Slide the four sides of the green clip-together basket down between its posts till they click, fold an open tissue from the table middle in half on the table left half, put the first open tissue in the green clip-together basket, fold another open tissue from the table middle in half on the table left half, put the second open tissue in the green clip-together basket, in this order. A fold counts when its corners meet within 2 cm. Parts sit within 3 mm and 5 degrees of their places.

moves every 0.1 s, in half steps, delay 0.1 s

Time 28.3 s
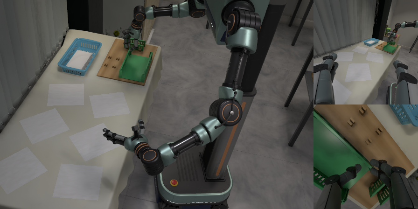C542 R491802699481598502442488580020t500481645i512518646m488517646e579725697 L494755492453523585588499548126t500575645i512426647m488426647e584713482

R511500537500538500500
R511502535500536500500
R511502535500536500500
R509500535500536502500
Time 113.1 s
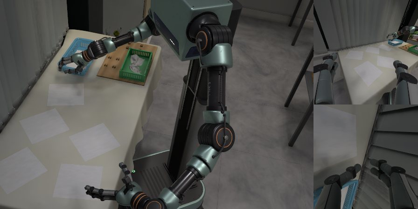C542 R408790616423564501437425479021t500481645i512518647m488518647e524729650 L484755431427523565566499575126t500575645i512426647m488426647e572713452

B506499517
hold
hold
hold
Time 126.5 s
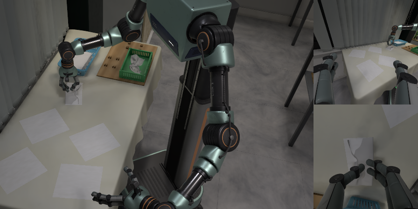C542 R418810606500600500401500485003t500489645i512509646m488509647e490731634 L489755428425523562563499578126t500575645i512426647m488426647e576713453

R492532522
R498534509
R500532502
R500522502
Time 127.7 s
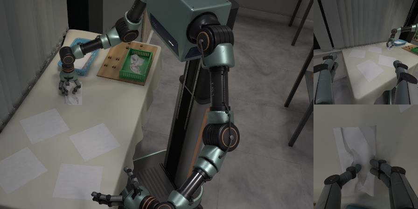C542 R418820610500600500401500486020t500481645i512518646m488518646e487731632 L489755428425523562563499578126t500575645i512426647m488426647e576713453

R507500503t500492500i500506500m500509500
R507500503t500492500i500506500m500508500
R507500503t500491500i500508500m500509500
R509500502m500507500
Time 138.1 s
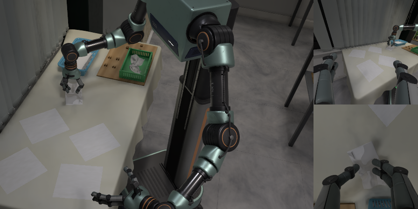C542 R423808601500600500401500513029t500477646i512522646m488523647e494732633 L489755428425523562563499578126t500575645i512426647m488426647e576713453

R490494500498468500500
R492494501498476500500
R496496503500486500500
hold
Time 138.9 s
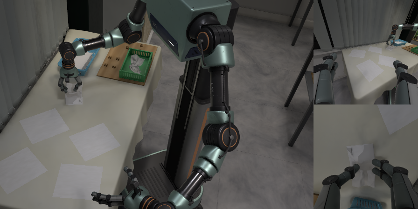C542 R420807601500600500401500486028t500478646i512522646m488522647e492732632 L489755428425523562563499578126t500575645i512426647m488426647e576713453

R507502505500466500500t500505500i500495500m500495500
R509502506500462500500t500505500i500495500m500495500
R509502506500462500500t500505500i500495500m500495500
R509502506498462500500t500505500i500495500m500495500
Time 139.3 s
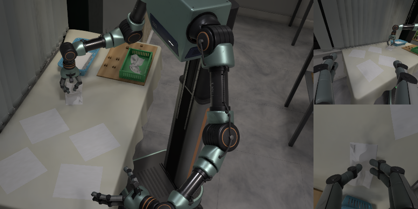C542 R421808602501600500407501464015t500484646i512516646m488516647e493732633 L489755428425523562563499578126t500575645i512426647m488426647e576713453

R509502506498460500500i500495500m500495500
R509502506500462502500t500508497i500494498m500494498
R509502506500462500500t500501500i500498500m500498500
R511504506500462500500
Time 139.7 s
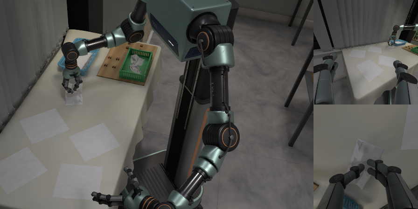C542 R423809603500600500421500439003t500490645i512510646m488510646e494732634 L489755428425523562563499578126t500575645i512426647m488426647e576713453

R509504506500462500500
R509502504500462500500
R509502506500460500500
R509502506500460500500
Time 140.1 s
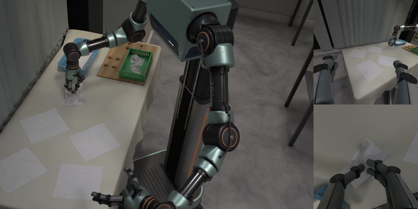C542 R425809604500600500441500419003t500490645i512510646m488510647e496732635 L489755428425523562563499578126t500575645i512426647m488426647e576713453

R509502506500460500500
R509502506500462500500
R509502506500462500500
R509502506500462500500
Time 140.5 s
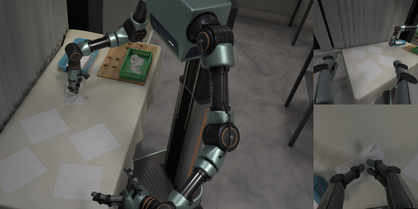C542 R427810605500600500467500406003t500490645i512510646m488510647e497732636 L489755428425523562563499578126t500575645i512426647m488426647e576713453

R509504506500462500500
R511504506500462500500
R509504504500462500500
R507510505498468500500
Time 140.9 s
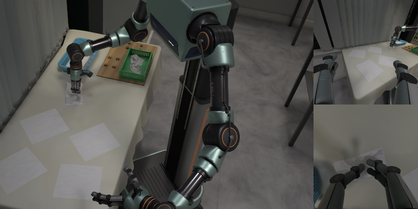C542 R429811606500600500494500400003t500490645i512510646m488510647e499732637 L489755428425523562563499578126t500575645i512426647m488426647e576713453

R507518505498478500500
R505530503500488500500
R502536502
R500528500
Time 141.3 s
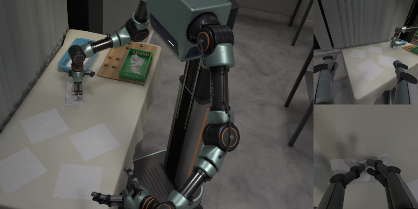C542 R430815606500600500512500401003t500490645i512510646m488510647e499732637 L489755428425523562563499578126t500575645i512426647m488426647e576713453

R500518500t500497500i500502500m500502500
R501510504
R501502508t500496500i500504500m500504500
R502500510t500495500i500504500m500505500
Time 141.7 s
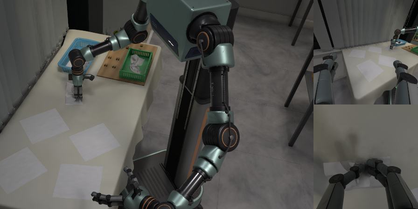C542 R430820606500600500512500401005t500489645i512511646m488510646e498733634 L488755428425523562563499578126t500575645i512426647m488426647e576713453

R500500510t500494500i500505500m500506500
R500500508t500493500i500505500m500507500
R501500508t500492500i500505500m500507500
R501500508t500492500i500506500m500508500
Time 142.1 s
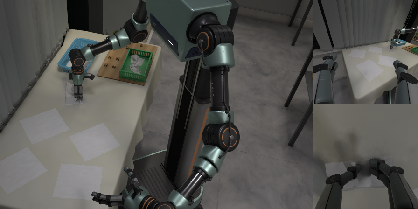C542 R430820608500600500512500401015t500484645i512515646m488515646e498733635 L489755428425523562563499578126t500575645i512426647m488426647e576713453

R500500508t500491500i500508500m500509500
R500500508t500493501i500508501m500508501
R500500508t500492501i500510501m500509501
R501500508m500508501
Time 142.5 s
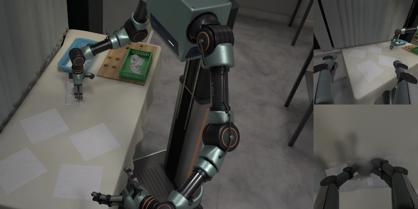C542 R429820609500600500512500401033t500473645i512522646m488524646e498732636 L489755428425523562563499578126t500575645i512426647m488426647e576713453

R501500508t500493500i500510500m500509500
R501500508
R499500506t500494500i500509500m500508500
R499500506t500497500
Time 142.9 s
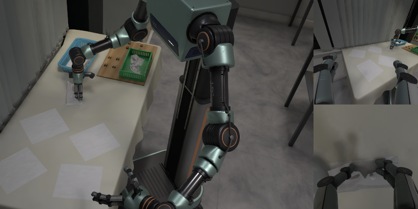C542 R429820611500600500512500401048t500467645i512531646m488532646e498732638 L489755428425523562563499578126t500575645i512426647m488426647e576713453

R501500506t500506499i500497500m500497500
R501500506t500519496i500485498m500485498
Rt500531490i500474494m500475494
R500500502t500531487i500473492m500473492
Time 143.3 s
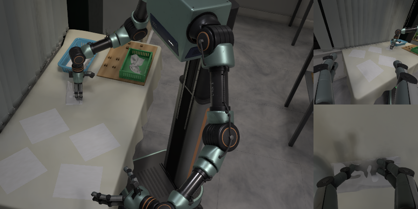C542 R429820611500600500512500401043t500471644i512530646m488531646e498732638 L489755428425523562563499578126t500575645i512426647m488426647e576713453

Rt500518493i500482495m500482495
Rt500480508i500514505m500513505
Rt500468511i500524507m500524507
Rt500470508m500523505
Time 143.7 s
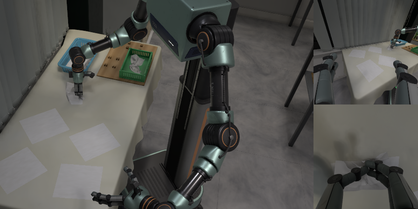C542 R429820612500600500512500401000t500494637i512509642m488511642e498732638 L489755428425523562563499578126t500575645i512426647m488426647e576713453

R500498502t500487502m500511501
R500498502t500497501i500506501m500506501
Rt500501500i500505500m500504500
hold
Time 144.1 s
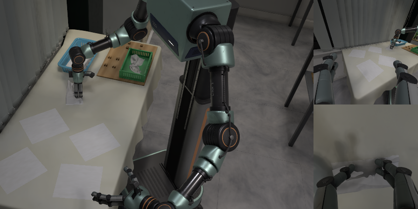C542 R429820612500600500512500401047t500467646i512529647m488531646e498732638 L489755428425523562563499578126t500575645i512426647m488426647e576713453

Rt500501500m500502500
Ri500499500m500499500
Rt500498500i500501500m500501500
R501500504
R501500506t500497500i500502500
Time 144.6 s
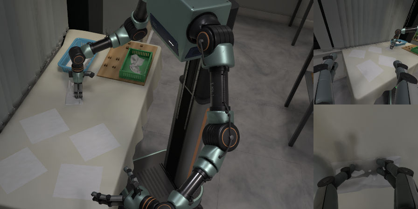C542 R429820612500600500512500401048t500468646i512532647m488533646e498732638 L489755428425523562563499578126t500575645i512426647m488426647e576713453

R500500508t500496500i500504500m500503500
R500500508t500497500i500503500m500503500
R500498508t500495500i500505500m500506500
R501500508t500497500i500503500
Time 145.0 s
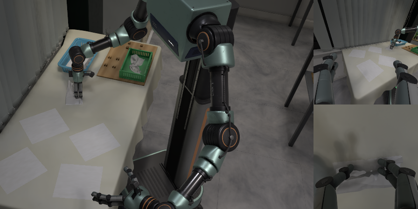C542 R429820613500600500512500401055t500464645i512535646m488536646e498731639 L489755428425523562563499578126t500575645i512426647m488426647e576713453

R500500508t500495500i500505500m500507500
R500498508t500497500i500503500m500502500
R501498508t500494500i500506500m500506500
R501500508t500497500i500503500m500503500
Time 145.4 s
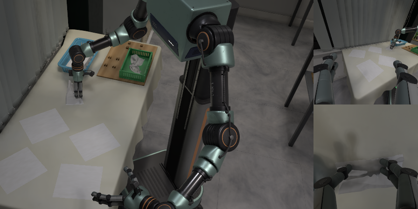C542 R429820614500600500512500401065t500459645i512540647m488541646e497731640 L489755428425523562563499578126t500575645i512426647m488426647e576713453

R499500506t500494500i500506500m500505500
R499498506i500504500
R501498506m500503500
Rm500501500
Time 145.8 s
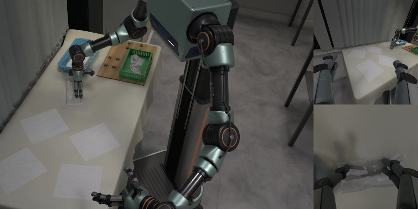C542 R428820615500600500512500401075t500454646i512545647m488546646e497731641 L489755428425523562563499578126t500575645i512426647m488426647e576713453

R500490502
R500478502t500503500i500497500m500497500
R502474502t500511500i500489500m500489500
R502476502t500512500i500488500m500488500
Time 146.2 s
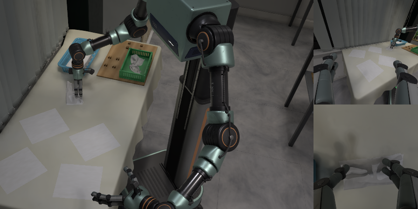C542 R428817616500600500512500401074t500454646i512545647m488545646e498730642 L488755428425523562563499578126t500575645i512426647m488426647e576713453

R500476498500506500500t500511500i500488500m500488500
R497474496500514500500t500512500i500488500m500488500
R495478495500524500500t500512500i500488500m500488500
R495488493500532500500t500504499i500497499m500497499
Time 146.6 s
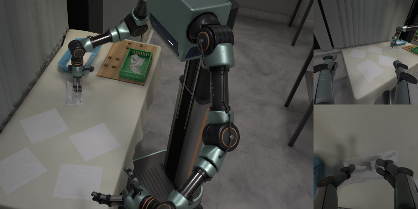C542 R428812615500600500505500400044t500469646i512530647m488530646e498729644 L489755428425523562563499578126t500575645i512426647m488426647e576713453

R492492489500536500500t500519494i500485496m500485496
R494494489500538500500t500503500i500496500m500496500
R494494489500538500500t500512497i500491499m500491499
R494496489500538500500t500494503i500503502m500503502
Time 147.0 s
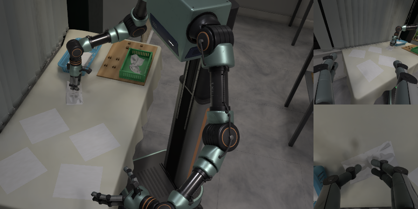C542 R426810613500600500479500402023t500481644i512520645m488520645e497730643 L488755428425523561563499578126t500575645i512426647m488426647e576713453

R494496489498538500500t500495502
R494494489498536500500
R494494489500536500500
R494496491500538500500
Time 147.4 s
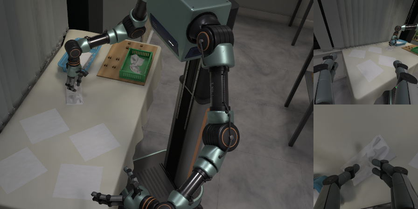C542 R425810610500600500453500412029t500477646i512522647m488522646e496730641 L489755428425523562563499578126t500575645i512426647m488426647e576713453

R492496491500538500500
R492494489500536500500
R494494489500538500500
R496496491500538500500
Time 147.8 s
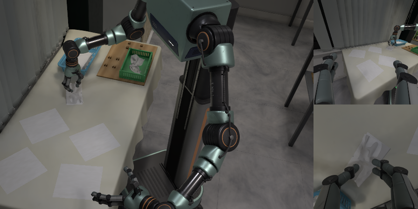C542 R423809607500600500430500428029t500476646i512522647m488523646e494731638 L489755428425523562563499578126t500575645i512426647m488426647e576713453

R494494489500538500500
R492494489500536500500
R492494491500536500500
R494496491500538500500
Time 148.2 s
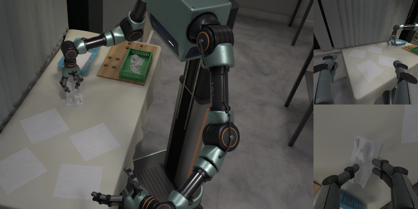C542 R421808605500600500413500451029t500476646i512522647m488523646e493731636 L489755428425523562563499578126t500575645i512426647m488426647e576713453

R494496489500536500500
R494494489500534500500
R497496493500526500500
R498498498500518502500
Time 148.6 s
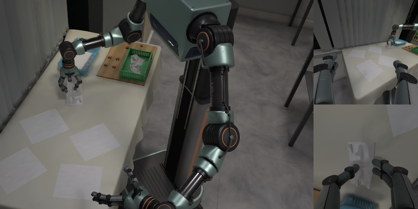C542 R420807602500600500403500475029t500476646i512522647m488523646e491732633 L489755428425523562563499578126t500575645i512426647m488426647e576713453

R500498500
R500498502500502500500
hold
R500498502
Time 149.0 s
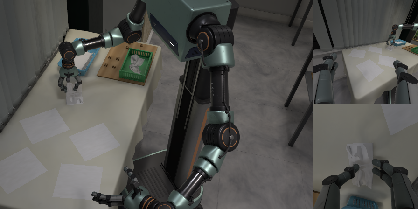C542 R420807602500600500402500480029t500476646i512522647m488523646e491732633 L489755428425523562563499578126t500575645i512426647m488426647e576713453

hold
R500506508
R497518517
R491530530
R489540537498502500500
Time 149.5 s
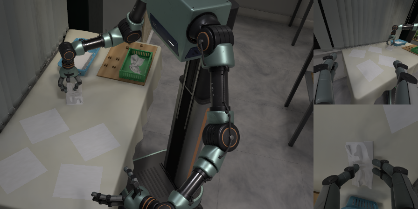C542 R419809604500600500402500480029t500476646i512522647m488523646e491732633 L489755428425523562563499578126t500575645i512426647m488426647e576713453

R492542532
R496536521
R500526510
R500516502
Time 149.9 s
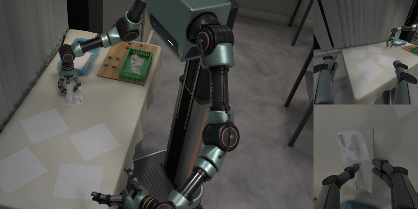C542 R417818610500600500402500481029t500476646i512522647m488523646e488731634 L488755428425523561563499578126t500575645i512426647m488426647e576713453

R502508502
hold
R502502502
Rt500503500i500497500m500498500
Rt500505500i500495500m500495500
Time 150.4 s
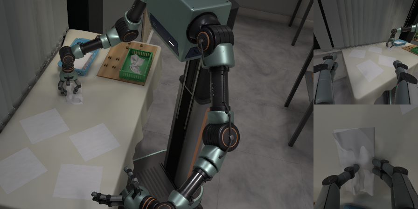C542 R417820610500600500402500481029t500476646i512522647m488523646e487731633 L489755428425523562563499578126t500575645i512426647m488426647e576713453

hold
Rt500506500i500495500m500495500
Rt500506500i500495500m500495500
Rt500501500i500495500m500495500
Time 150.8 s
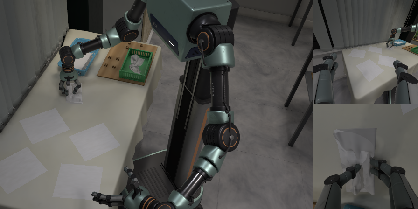C542 R418820610501600500402500481020t500480646i512517647m488517646e487731633 L489755428425523562563499578126t500575645i512426647m488426647e576713453

R498502500i500495500m500495500
Ri500495500m500495500
Ri500495500m500495500
Ri500495500m500495500
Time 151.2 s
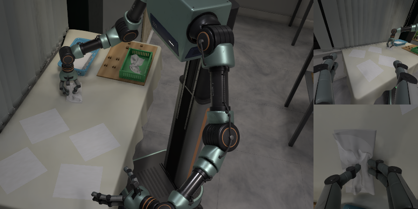C542 R417820610500600500402500481015t500480646i512511647m488512647e487731632 L489755428425523562563499578126t500575645i512426647m488426647e576713453

Ri500494500m500495500
Ri500494500m500495500
Ri500494500m500495500
Ri500494500m500495500
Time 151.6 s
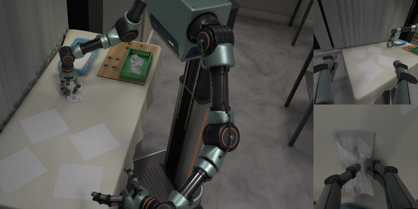C542 R417820610500600500402500481009t500480646i512505647m488506647e487731632 L489755428425523562563499578126t500575645i512426647m488426647e576713453

Rm500495500
Rt500504499i500498499m500498499
Rt500505499i500498499
Rm500500499
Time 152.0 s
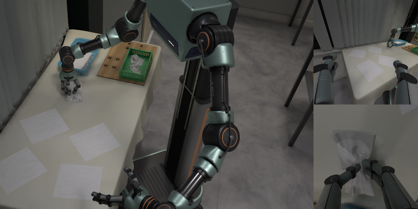C542 R417820610500600500402500481004t500480646i512501647m488502646e487731632 L489755428425523562563499578126t500575645i512426647m488426647e576713453

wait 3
R500500502
R500496502
R500490502
R502478502501500504500m500499500
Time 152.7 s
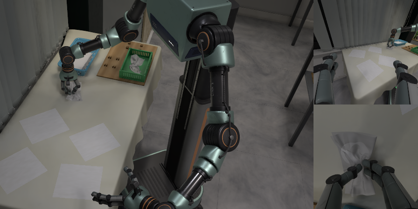C542 R417820610500600500402500481000t500484645i512500646m488502646e487731633 L489755428425523562563499578126t500575645i512426647m488426647e576713453

R502464502499500506500
R505450503497500515500t500501500
R507438505496500521500
R513434502493498528500i500499500
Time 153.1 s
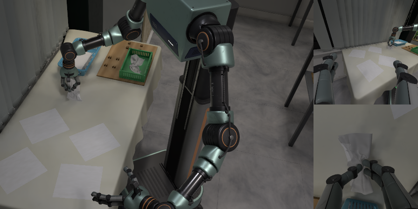C542 R417813610494600499402494481000t500484645i512500646m488501646e492730638 L488755428425523562563499578126t500575645i512426647m488426647e576713453

R516436499492494532500t500501500
R526448497490488531500
R531458494487482529500m500499500
R537468491487478527500
